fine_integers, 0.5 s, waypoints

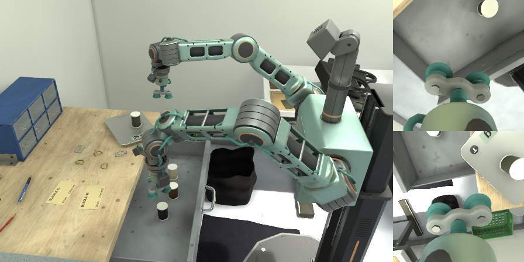R 651 -210 316, 0 0 -100, 100 5 0, 40. L 580 235 227, -1 0 -100, -77 -64 1, 40. Camera 369 1059 1045, 9 -82 -57, -99 -11 0
65076,-20966,31577,21685,22720,39,4000,58024,23481,22706,28362,-13390,-153,4000

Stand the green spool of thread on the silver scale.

done
